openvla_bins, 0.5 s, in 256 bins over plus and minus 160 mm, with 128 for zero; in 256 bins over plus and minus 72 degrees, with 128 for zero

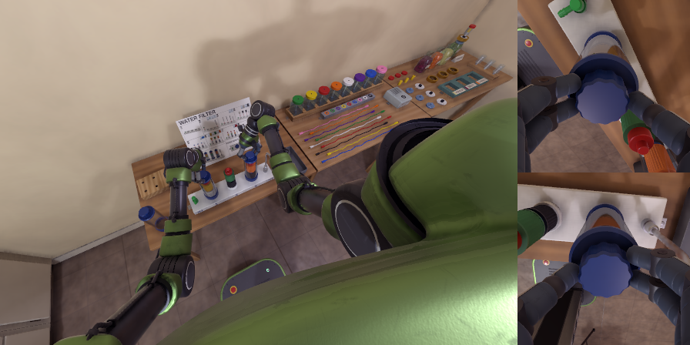R -43 -84 924, -1 50 86, 80 -52 31, 38, tips 0 -28 146, 12 27 147, -12 27 147. L -252 8 870, 0 50 87, 12 -86 50, 38, tips 0 28 145, 12 -27 146, -12 -27 146. Base. Camera 1009, 0 -50 -87

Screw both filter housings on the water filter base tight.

128 127 129 128 180 216 41 128 142 122 128 119 125 128 119 124 129 129 128 128 179 216 42 128 115 124 128 139 126 128 139 125 128 128 128
